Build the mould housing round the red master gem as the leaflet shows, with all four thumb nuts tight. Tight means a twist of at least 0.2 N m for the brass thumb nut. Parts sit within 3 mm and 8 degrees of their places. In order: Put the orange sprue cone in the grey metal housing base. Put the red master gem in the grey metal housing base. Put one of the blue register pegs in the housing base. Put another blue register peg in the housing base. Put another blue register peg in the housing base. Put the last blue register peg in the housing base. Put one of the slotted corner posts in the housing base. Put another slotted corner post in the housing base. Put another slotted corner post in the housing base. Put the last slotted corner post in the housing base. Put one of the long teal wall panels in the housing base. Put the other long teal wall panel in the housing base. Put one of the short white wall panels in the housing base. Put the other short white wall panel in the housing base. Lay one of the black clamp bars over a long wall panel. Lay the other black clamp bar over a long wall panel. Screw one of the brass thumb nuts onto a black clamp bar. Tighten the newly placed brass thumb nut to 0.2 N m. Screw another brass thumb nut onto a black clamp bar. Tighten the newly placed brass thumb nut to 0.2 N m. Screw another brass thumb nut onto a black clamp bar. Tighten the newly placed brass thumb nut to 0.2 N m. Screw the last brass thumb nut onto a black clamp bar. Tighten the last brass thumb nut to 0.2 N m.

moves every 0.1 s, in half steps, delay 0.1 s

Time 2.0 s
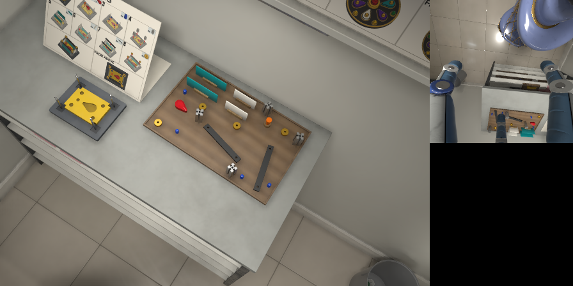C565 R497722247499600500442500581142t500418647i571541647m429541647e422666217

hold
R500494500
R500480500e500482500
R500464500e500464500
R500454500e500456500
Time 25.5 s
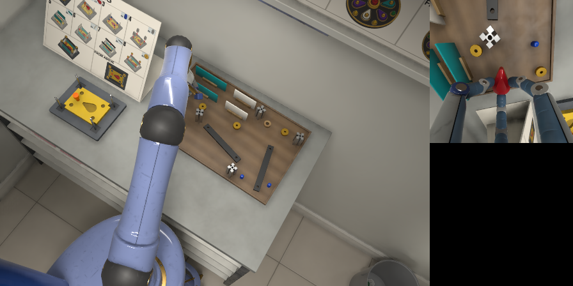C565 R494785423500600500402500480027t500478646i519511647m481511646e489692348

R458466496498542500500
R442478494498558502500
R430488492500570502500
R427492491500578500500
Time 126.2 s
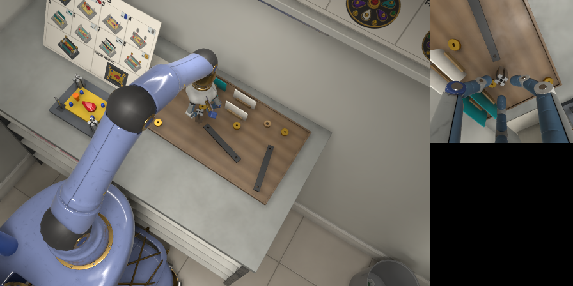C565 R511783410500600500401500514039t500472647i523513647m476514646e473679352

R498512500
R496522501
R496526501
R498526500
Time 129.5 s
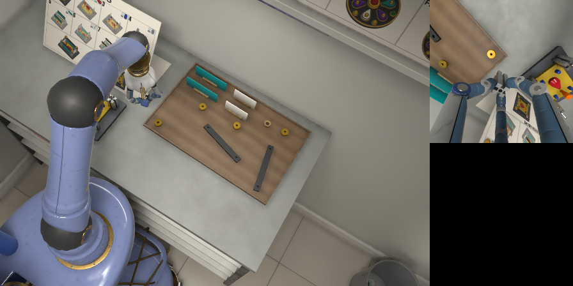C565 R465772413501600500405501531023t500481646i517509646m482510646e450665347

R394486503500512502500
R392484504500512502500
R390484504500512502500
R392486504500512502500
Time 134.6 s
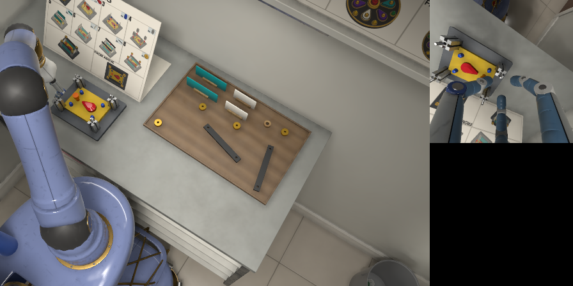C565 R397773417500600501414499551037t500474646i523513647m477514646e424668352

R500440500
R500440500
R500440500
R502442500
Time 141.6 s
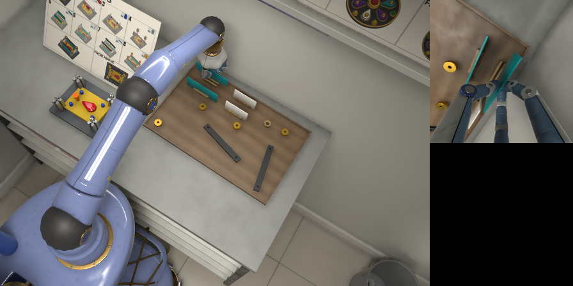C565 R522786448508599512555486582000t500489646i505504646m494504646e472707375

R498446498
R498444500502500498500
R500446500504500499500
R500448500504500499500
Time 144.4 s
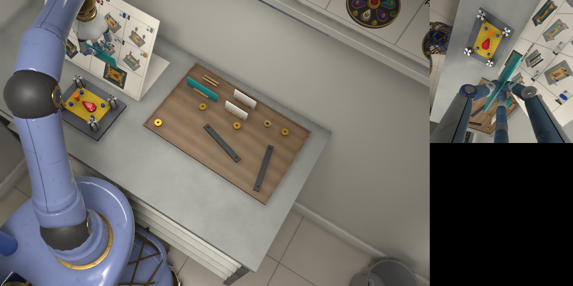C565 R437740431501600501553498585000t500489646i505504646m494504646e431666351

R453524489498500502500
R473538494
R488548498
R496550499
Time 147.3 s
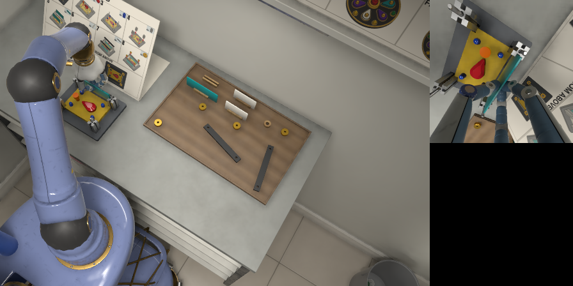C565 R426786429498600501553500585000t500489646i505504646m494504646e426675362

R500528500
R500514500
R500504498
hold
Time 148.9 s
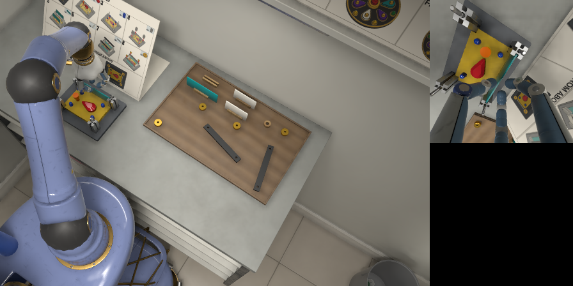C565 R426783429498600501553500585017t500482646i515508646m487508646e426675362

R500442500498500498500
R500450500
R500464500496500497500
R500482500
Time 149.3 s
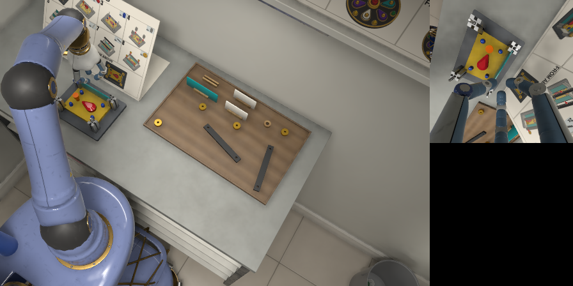C565 R426772429499600501553499585018t500483646i515509646m486508647e426671357

hold
hold
hold
B500492500
B499478500
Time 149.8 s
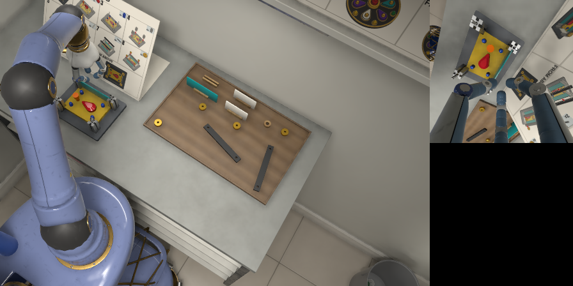C565 R426770429500600500553500585018t500483646i515509646m486508647e426671357

B499467500
B499464500
B499469500
B499480500
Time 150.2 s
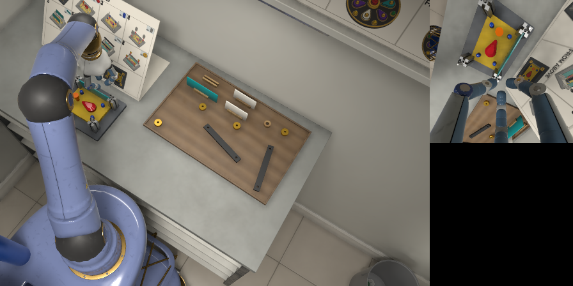C565 R437770422500600500553500585018t500483646i515509646m486508647e436671350

hold
hold
hold
R502498498
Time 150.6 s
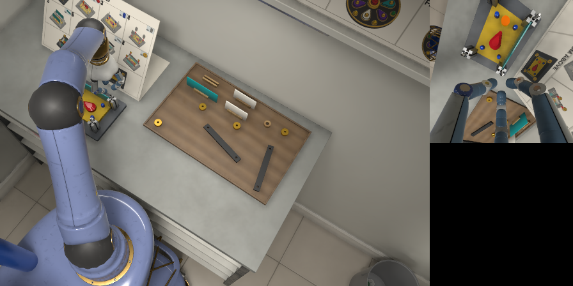C565 R440770420500600500553500585018t500483646i515509646m486508647e440671347

hold
hold
hold
hold
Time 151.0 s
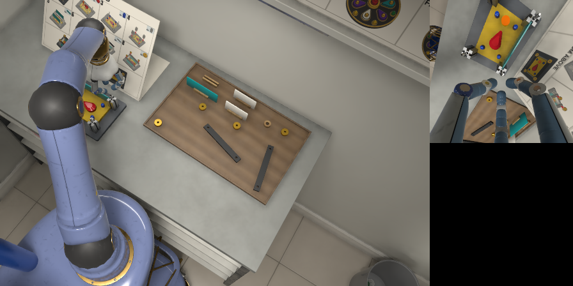C565 R441770419500600500553500585018t500483646i515509646m486508647e440671347

R519500505t500499500m498501500
R543502510
R570504518
R590506523
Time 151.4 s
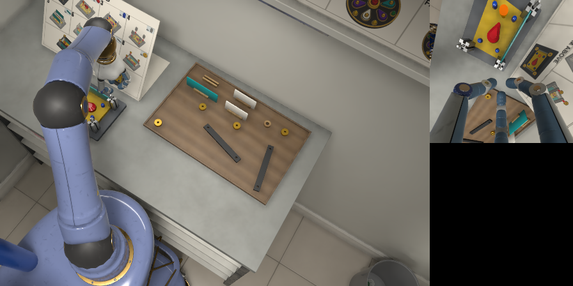C565 R447770421500600499553500585020t500482646i515509646m484509647e442671348

R599506525500502500500
R603506525
R605506526
R605506526502502498500
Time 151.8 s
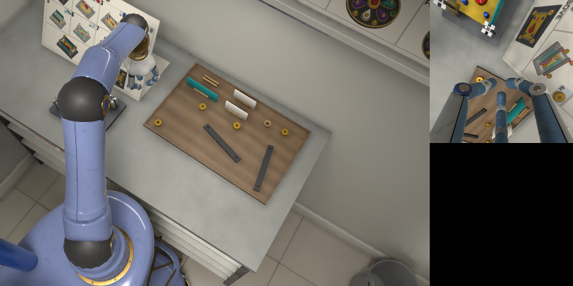C565 R469771426500600499554501584020t500482646i515509646m484509647e451675353

R605506528
R603506527
R603508525502502500500
R599508525
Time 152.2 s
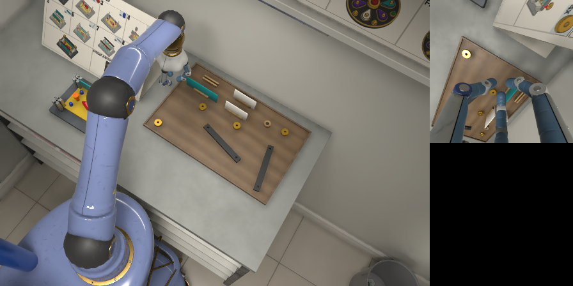C565 R492773432500600499555501584020t500482646i515509646m484509647e462683359

R588508521
R570510516500502498500
R553524514
R539538510
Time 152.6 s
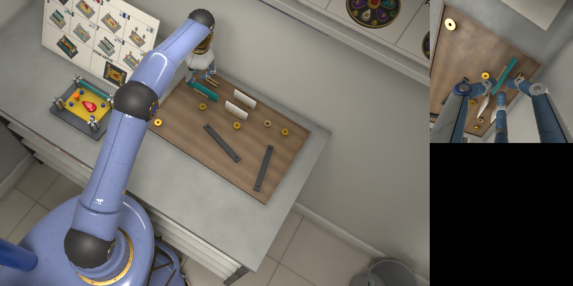C565 R509775435499600499556501583020t500482646i515509646m484509647e473695364

R521542505
R506536501
R500522500
hold
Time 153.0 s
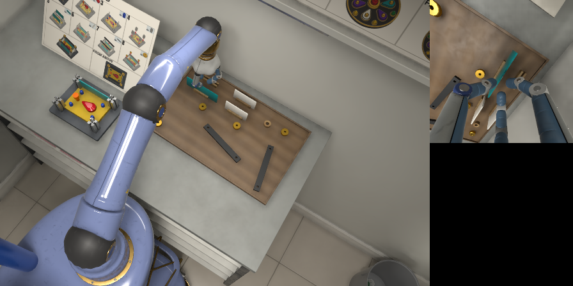C565 R514784436500600500556500583020t500482646i515509646m484509647e477702367

hold
hold
hold
R500512500
R500524502
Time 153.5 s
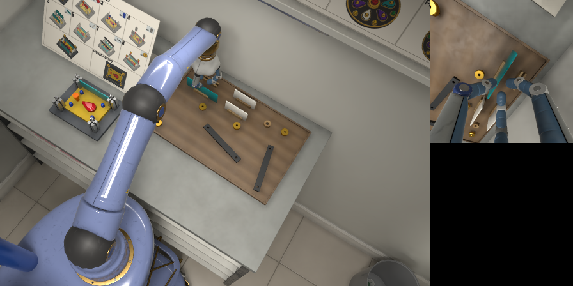C565 R514784437500600500556500583020t500482646i515509646m484509647e477702367

R500528502
R500526500
R498524498
R500522500
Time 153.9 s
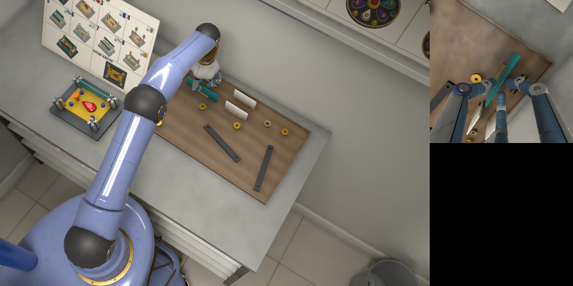C565 R514790437500600500556500583020t500482646i515509646m484509647e477704368

R500512500
hold
hold
hold
Rt500502500i499499500m503498500
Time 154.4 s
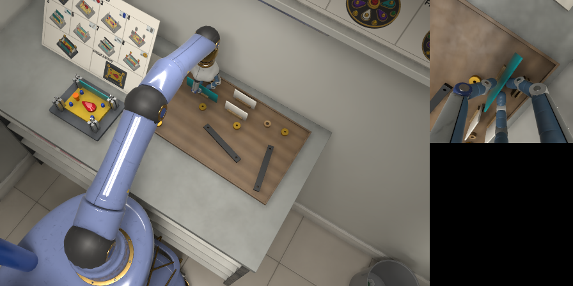C565 R514793437500600500556500583020t500482646i515509646m484509647e477705368

Rt500505500i497498500m505497500
hold
Rt500505500i496498500m505497499
Rt500505500i496498500m505497499
Rt500505500m504497500
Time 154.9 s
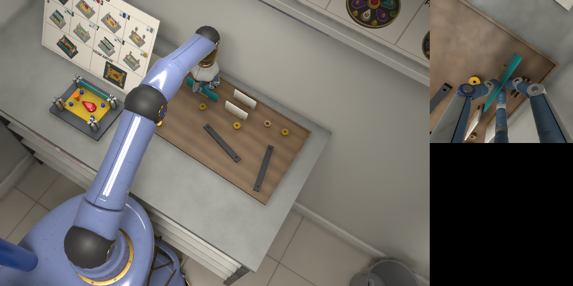C565 R514793437500600500556500583011t500487646i513507646m489506647e477705368

Rt500499500i496498500m499500500
Ri496497500
Rt500499499i496497500m499500499
R500498500i495497500
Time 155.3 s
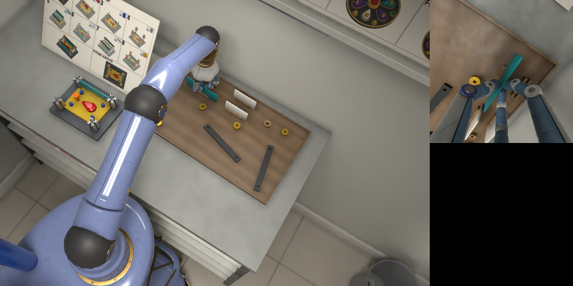C565 R514792437500600500556500583008t500487647i509506647m490506647e477705368

R500482500t500502499i498499499m501499499
R500464500t500508496i492495494m509495495
R500452498t500514493i485491489m516491491
R500448500t500517491i482488486m518489488
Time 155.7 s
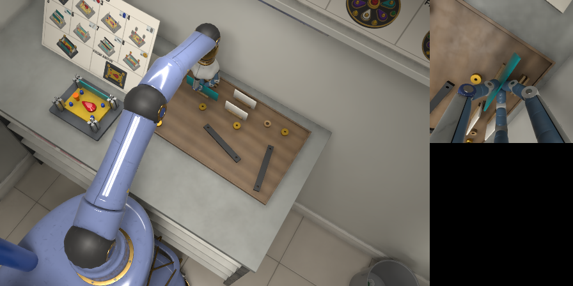C565 R514789437500600500556500583004t500488646i506504646m491505645e477703368

R500446500t500515492i483489487
R500448498
R500446498
R498446500
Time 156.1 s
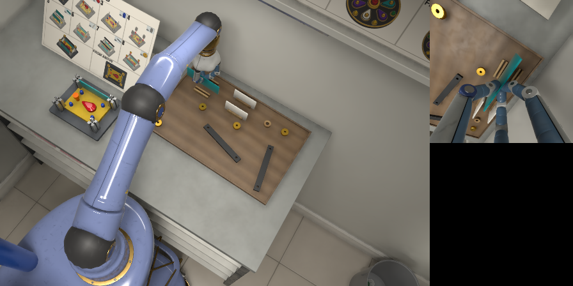C565 R514777437500600500556500583000t500489646i505504645m493504645e477699366

R490450497
R479456493
R461466488
R444478484
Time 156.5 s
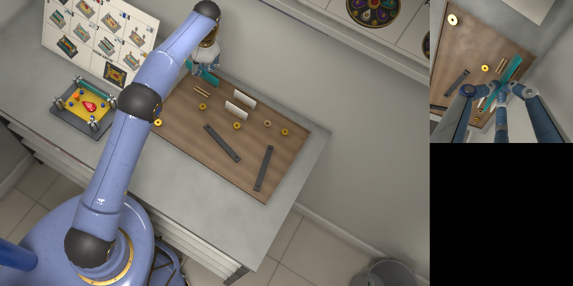C565 R512766436500600500556500583000t500489646i505504645m493504645e475695364

R424486479
R409490472500498500500
R401490469
R398490467
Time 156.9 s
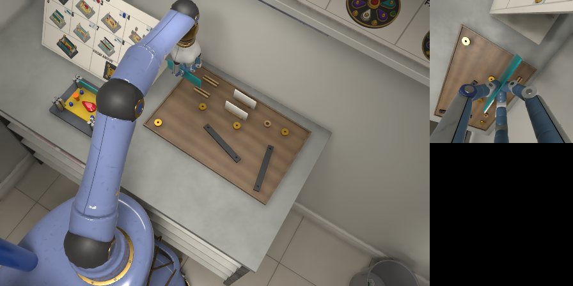C565 R496763432501600501555499583000t500489646i505504645m493504645e465683358

R397490469
R397490469498498502500
R395492468
R395492468
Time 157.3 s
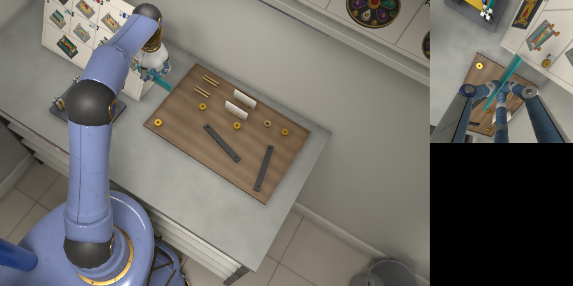C565 R473761425501600501555499584000t500489646i505504645m493504645e454673350

R397490469500498502500
R397490469
R397490469
R395492468
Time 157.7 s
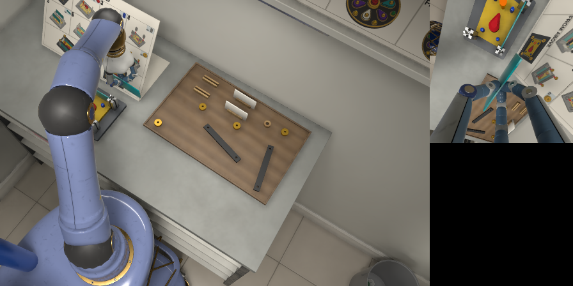C565 R453759419500600501554499584000t500489646i505504645m493504645e445667342

R395490468498498500500
R399490469
R413494473
R429498477500500502500
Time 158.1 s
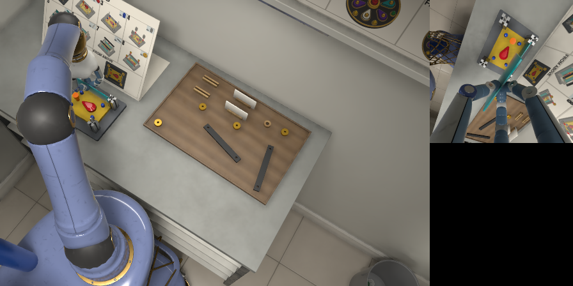C565 R427757412501600500553499585000t500489646i505504645m493504645e438664337

R444510482
R458526486e477506503
R475540492
R490548499
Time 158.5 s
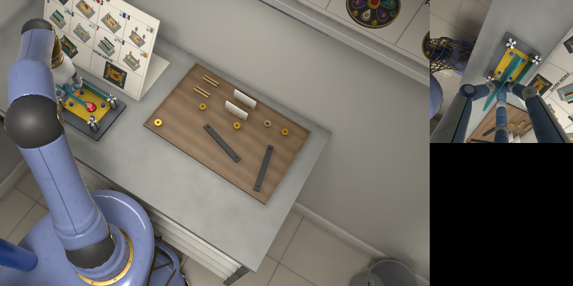C565 R414760408501600500553499585000t500489646i505504645m493504645e433665336

R500544500
R500538500
R500520498
R500506500
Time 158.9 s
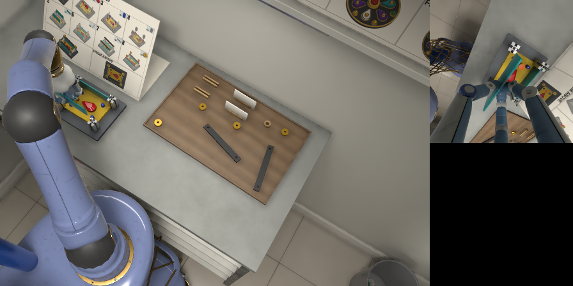C565 R412770408500600500553500585000t500489646i505504645m493504645e431667340

hold
hold
R502504500496498497500
R502512502493498493500
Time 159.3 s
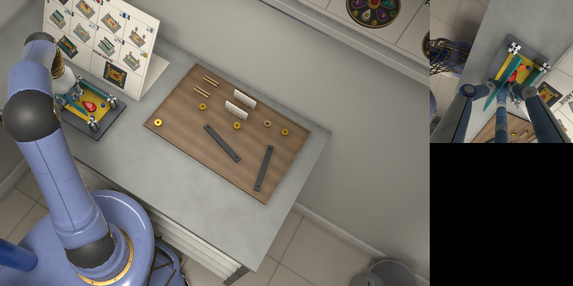C565 R412770408500600500553500585000t500489646i505504645m493504645e431667340

R500520502493498495500
R500526500
R502528500500500500500
R500526500
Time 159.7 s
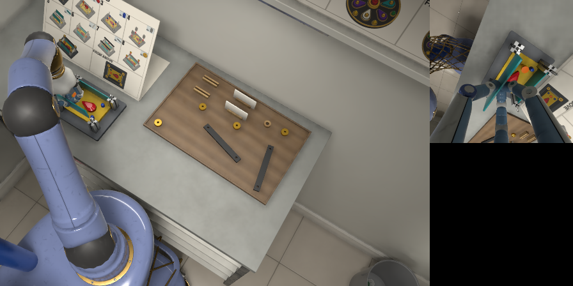C565 R413775408503600496552502586000t500489646i505504645m493504645e430670344

R500520500
R500514500
R500512500
R500516500
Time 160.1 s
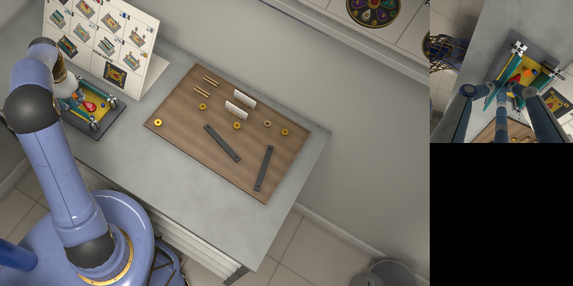C565 R413779408503600496552502586000t500489646i505504645m493504645e429672346

R500524498
R500528500
R500530500
R500530500
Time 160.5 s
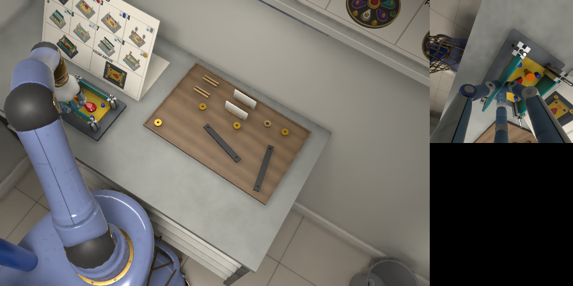C565 R413784408503600496552502586000t500489646i505504645m493504645e428674348

R500528500
R500524500
R502514500
R502504498
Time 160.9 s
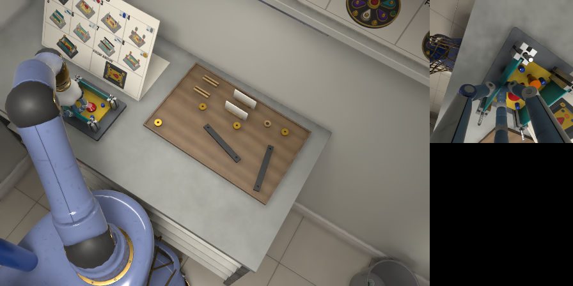C565 R413791408503600496552502586000t500489646i505504645m493504645e427677350

R500504498
hold
Rt500511494i488491491m512493492
Rt500504498i496497497m504497497
Rt500499500i501500500m499500500
Rt500499500i501500500m499500500
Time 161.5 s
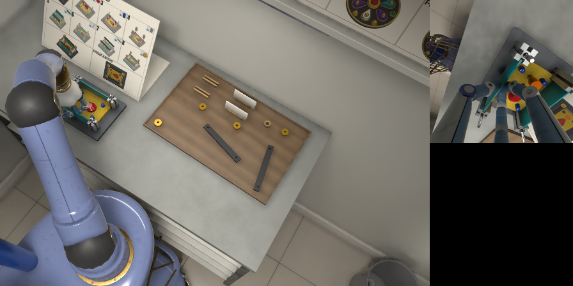C565 R413791408503600496552502586001t500489646i505505645m493505644e427676350

Rt500498500i501501500m498501500
Rt500498500i502501500m498501500
R500496500t500494500i507503500m495503500
R500480500i510504500m493504501
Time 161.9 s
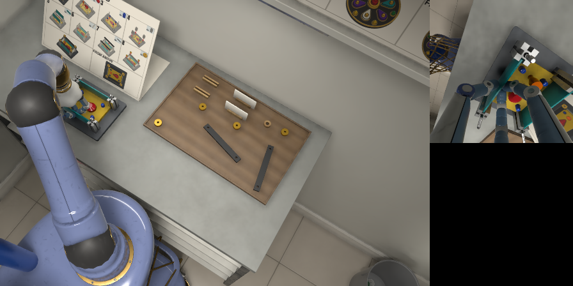C565 R413792408503600496552502586006t500486646i507506646m491506645e427677351

R500462500t500497501i509503501m494503502
R502450500i505502501
R504444501
R514448500
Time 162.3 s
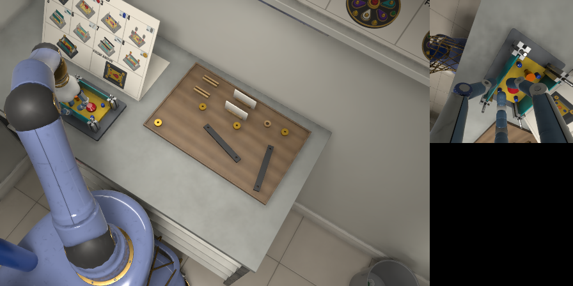C565 R413783408503600496552501586020t500482647i516509646m485509646e428674347

R528458502
R546476505
R560490507
R578498507500502500500
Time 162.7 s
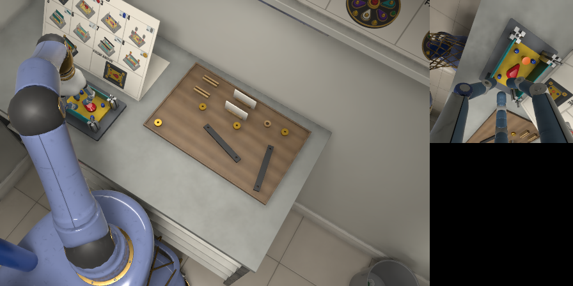C565 R421775409503600496552502586020t500482647i516509646m484509647e432670344

R594504508
R602506509
R604506509502500500500
R604504509
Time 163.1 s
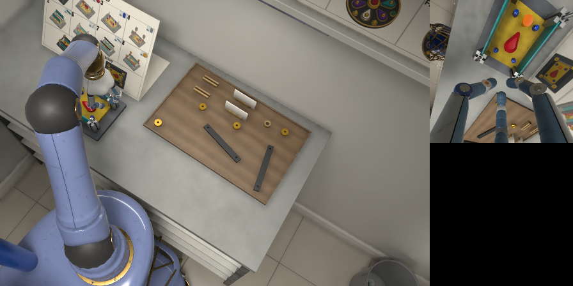C565 R441776410503600496553502585020t500482647i516509646m484509647e440669344

R604504509502502500500
R604506509
R606504510
R606504510
